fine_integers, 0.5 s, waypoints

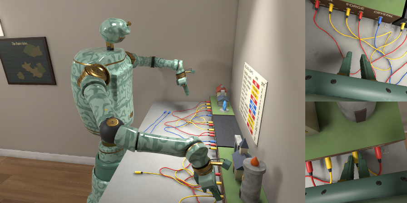R 611 -458 44, 43 0 -90, -1 -100 0, 11. L 469 328 168, 34 -1 -94, -2 -100 0, 21. Base. Camera 518 -1057 641, -20 91 -36, 98 20 -5
61099,-45756,4376,30647,-104,6896,1116,46870,32801,16752,30903,-242,5388,2117,0,0,0

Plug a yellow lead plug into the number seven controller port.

60664,-45709,5142,30669,30,6880,2117,46871,32808,16771,30903,-241,5392,2117,-5,-3,0
